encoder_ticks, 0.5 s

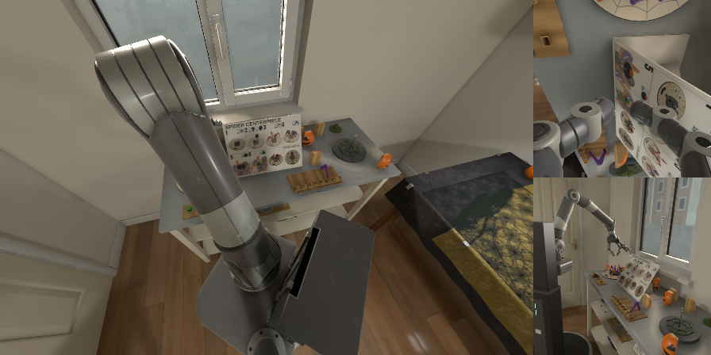R joints 16 19 -18 105 -35 67 12, 447 -345 264, -18 -29 -94, 60 -79 13, 15, tips 0 -20 176, 30 125 157, 0 18 178, -30 125 157. Torso joints 788. Base. Head -63 53. Camera -27 90 829, 27 -54 -80, -89 -45 0
2235,2268,1847,3241,1647,2815,2180,15,0,-20,176,30,125,157,0,18,178,-30,125,157,788,0,0,2048,1329,2650

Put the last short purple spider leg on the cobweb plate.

2349,2235,1758,3285,1682,2817,2171,14,0,-20,176,30,125,156,0,18,178,-30,125,157,788,0,0,2048,1330,2650
